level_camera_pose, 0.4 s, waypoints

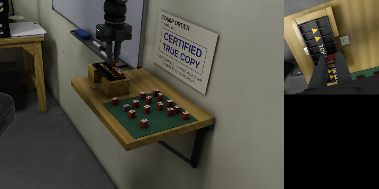R -67 376 952, 0 100 0, 85 0 53, 16. Base. Camera 1304, 4 47 88, 100 -9 0
R483594488500600500585500553016 B500500500

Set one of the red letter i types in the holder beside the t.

R483599488500600500584500554000
